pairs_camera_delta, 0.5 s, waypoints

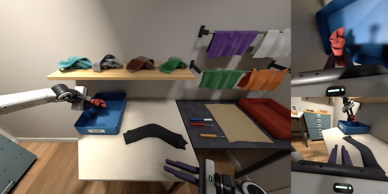R 97 295 418, -86 0 51, 43 -55 71, 17. L -361 41 676, 1 23 97, -1 97 -23, 27. Base. Head 0 38. Camera 577, 0 -79 -61

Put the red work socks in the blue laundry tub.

R: position x=-1 y=+0 z=+0 rotation rx=-0.2 ry=-0.3 rz=+0.3 | L: position x=-11 y=+9 z=+97 rotation rx=+7.3 ry=-0.8 rz=-0.7 grip=-1 | head pan=-0.5 tilt=+0.0
